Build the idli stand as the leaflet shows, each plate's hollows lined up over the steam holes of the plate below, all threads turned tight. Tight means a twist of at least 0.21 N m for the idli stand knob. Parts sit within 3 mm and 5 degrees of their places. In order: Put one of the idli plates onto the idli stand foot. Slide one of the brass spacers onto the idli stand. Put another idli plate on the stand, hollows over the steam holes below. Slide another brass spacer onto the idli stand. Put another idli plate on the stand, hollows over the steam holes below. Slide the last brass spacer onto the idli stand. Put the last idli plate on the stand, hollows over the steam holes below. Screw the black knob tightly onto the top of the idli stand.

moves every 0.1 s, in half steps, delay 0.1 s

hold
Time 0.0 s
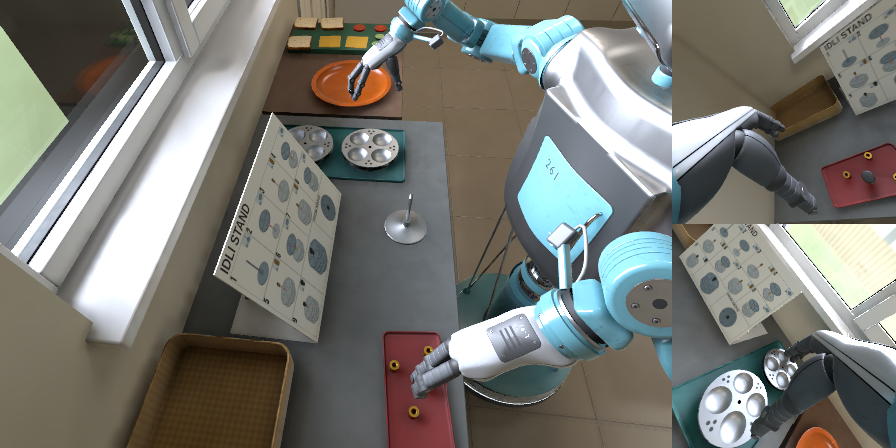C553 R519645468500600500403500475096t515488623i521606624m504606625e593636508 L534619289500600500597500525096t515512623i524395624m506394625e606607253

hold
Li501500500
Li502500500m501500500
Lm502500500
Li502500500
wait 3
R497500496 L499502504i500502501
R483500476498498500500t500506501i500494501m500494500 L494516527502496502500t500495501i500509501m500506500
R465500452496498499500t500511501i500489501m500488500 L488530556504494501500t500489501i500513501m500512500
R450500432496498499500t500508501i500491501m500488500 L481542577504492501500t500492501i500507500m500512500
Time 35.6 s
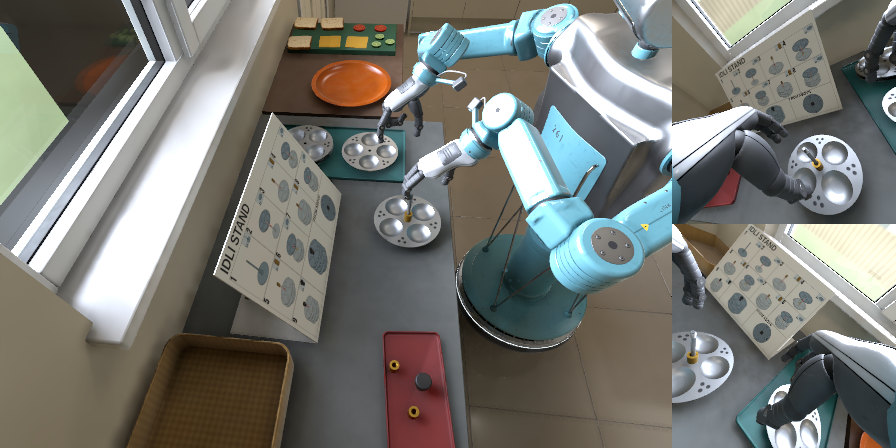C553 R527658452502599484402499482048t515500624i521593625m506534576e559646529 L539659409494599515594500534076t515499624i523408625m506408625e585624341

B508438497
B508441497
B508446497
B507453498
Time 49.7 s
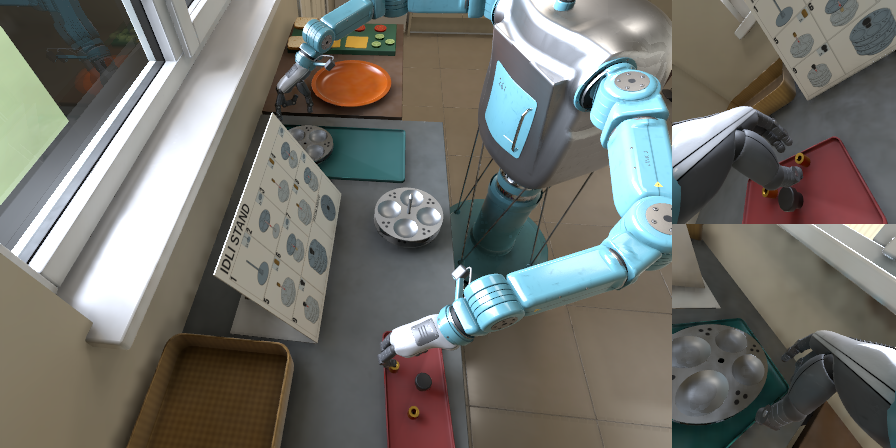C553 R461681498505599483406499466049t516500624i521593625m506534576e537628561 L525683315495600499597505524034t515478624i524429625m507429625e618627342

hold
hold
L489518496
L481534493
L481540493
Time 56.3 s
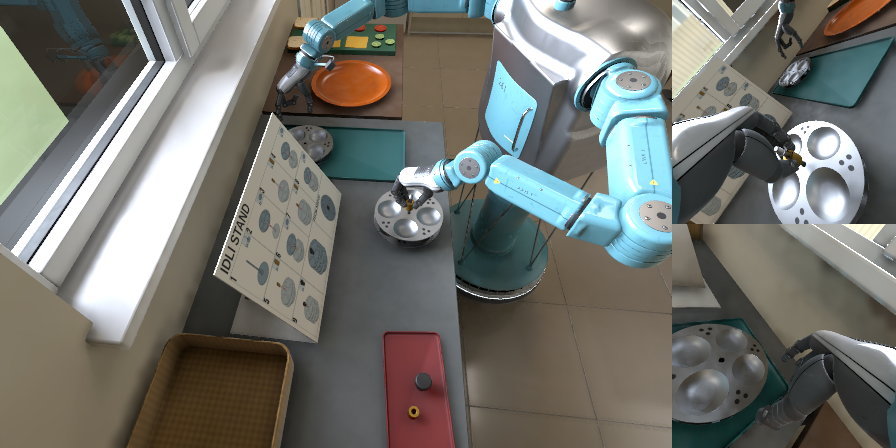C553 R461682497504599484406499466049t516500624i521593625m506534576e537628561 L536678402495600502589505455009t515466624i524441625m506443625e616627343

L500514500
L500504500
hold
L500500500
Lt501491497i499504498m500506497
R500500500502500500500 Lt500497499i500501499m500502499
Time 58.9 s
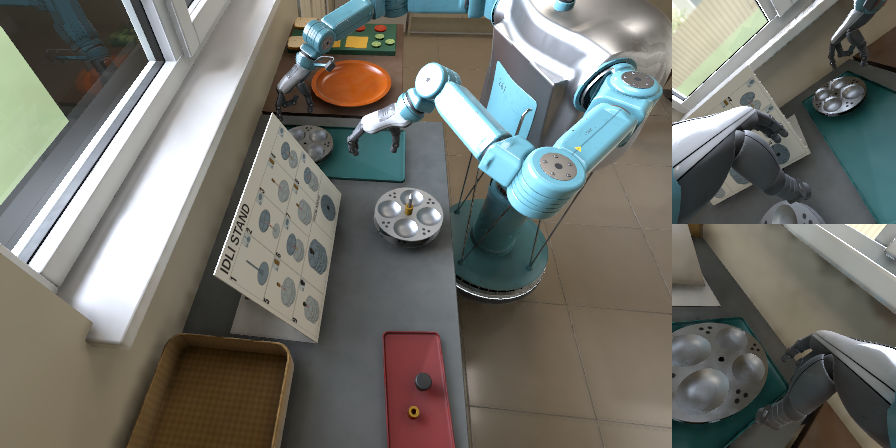C553 R461682498504599485406499466049t516500624i521593625m506534576e537628560 L510662434495599510599504511076t515499624i524408625m507408626e575621369

L423550552504474499500
L423548552504474501500
L425548552504472501500
L423548552506472499500
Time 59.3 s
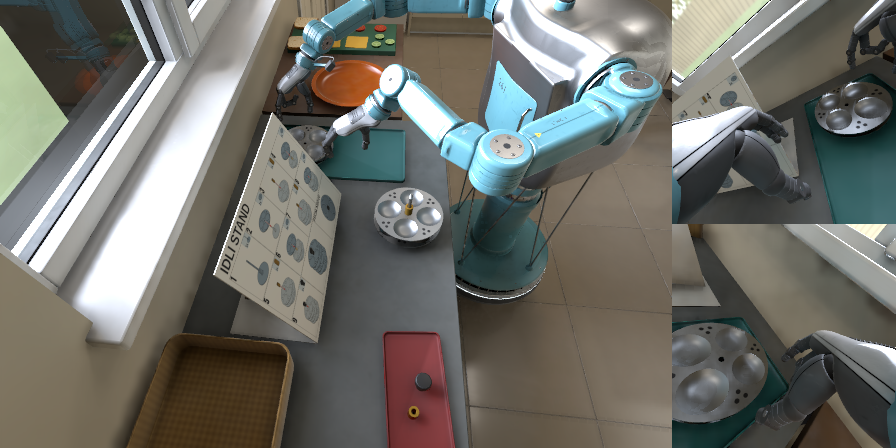C553 R461682498505599485406499466049t516500624i521593625m506534576e537628561 L496670444494599512596502529076t515499624i524408625m507408626e565627389

L425548550506474499500
L432544545504476501500
L443536537502480502500
L467522521502490502500
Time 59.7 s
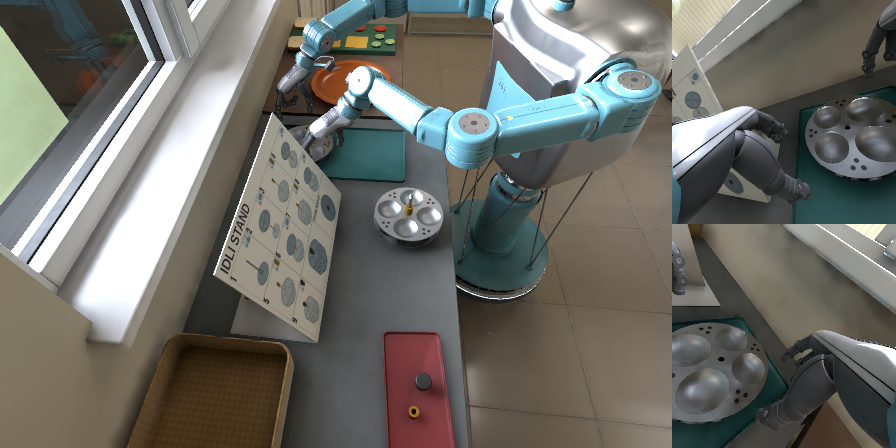C553 R461682498505599485406499466049t516500624i521593625m506534576e537628561 L480680456493599514588500548076t515499624i524408625m507408626e560631412

hold
L497502496
hold
Lm498507500
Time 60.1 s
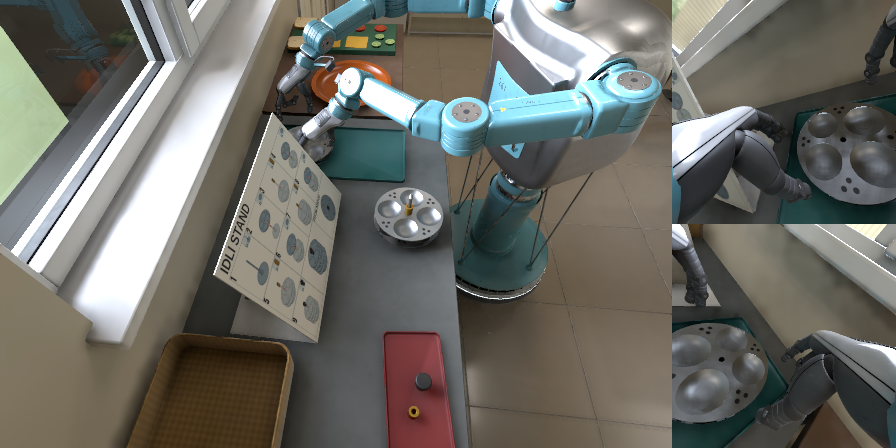C553 R461682497505599485406499466049t516500624i521593625m506534576e537628560 L478681457492599515587500549076t515499624i524408625m507408626e560631414

Lm497515500
Lm497510503
Lm499519496
Lm501519495
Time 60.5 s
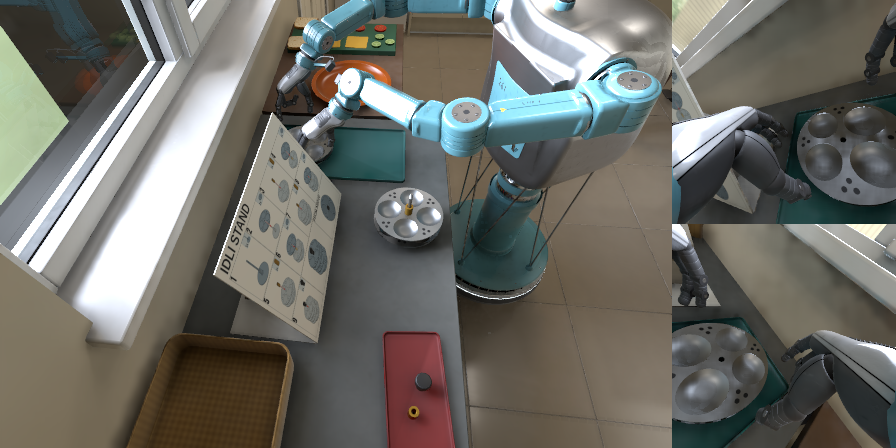C553 R461682498505599485406499466049t516500624i521593625m506534576e537628561 L478682457492599515588500548068t515499624i524408625m503422627e560631414

Lm501519494
Lm501517492
Lm500516491
Lm500515490
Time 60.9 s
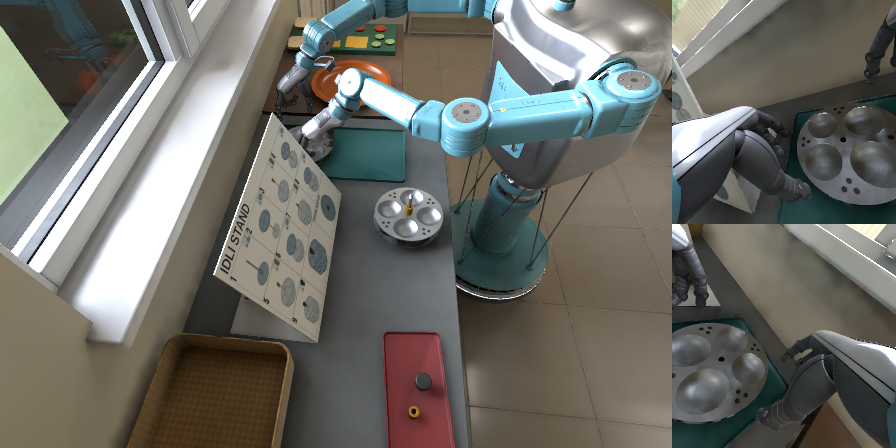C553 R461682498505599485406499466049t516500624i521593625m506534576e537628561 L478682457492599515588500548057t515498625i524408625m505444618e560631414

Lm501514489
Lm501513488
Lm502512487
Lm500510487
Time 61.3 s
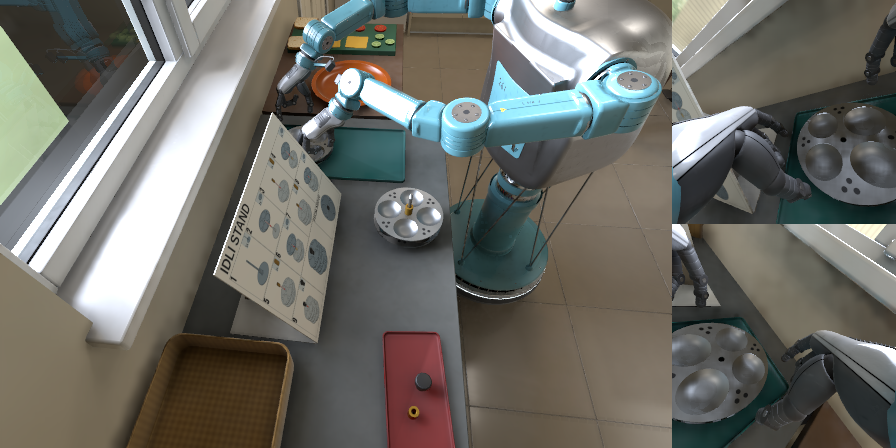C553 R461682498505599485406499466049t516500624i521593625m506534576e537628561 L478682457492599515588500548048t515498625i524408625m506462604e560631414

R500502498 L500504498m500507488
R497520494 L497522494m499503491
R495538491500500498500 L496540488m500501493
R497542490 L497542492500500498500m500499494
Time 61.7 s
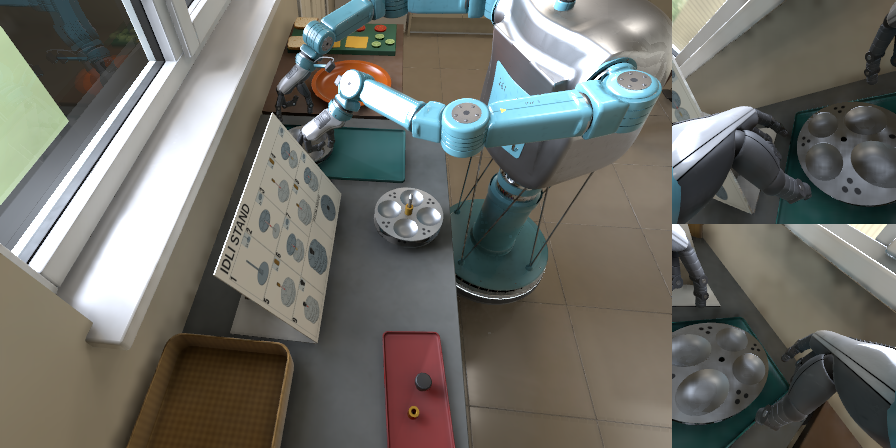C553 R460685497505599485406499466049t516500624i521593625m506534576e536630559 L478684456492599515587500548045t515499624i524408625m505470590e561634414

R499534492 L497534496m500499494e502508510
R501528496 L498528502m500499494
R503524493 L497524507m500498495
R503516491 L497516509m500498495
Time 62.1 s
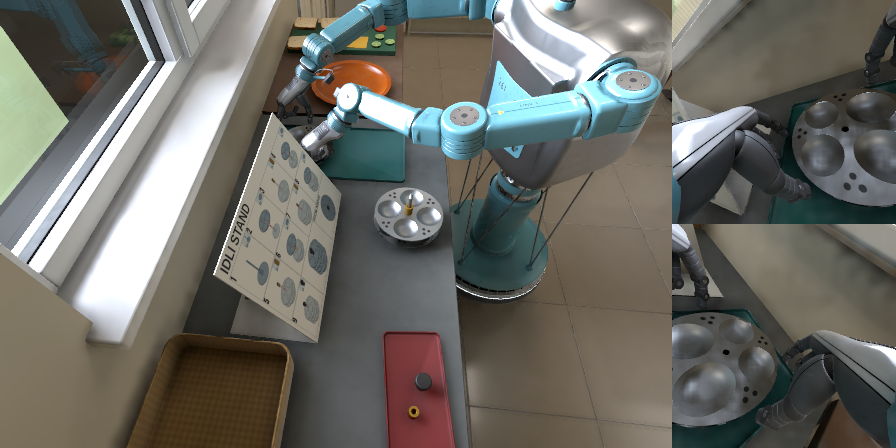C553 R460692495505599484406500466049t516500624i521593625m506534576e536633557 L477692455492599514588500548045t515499624i524408625m506469582e561636417

R504506489 L496504511m500498495
R504498487 L496500513m500498496
R506498487 L496500513
hold
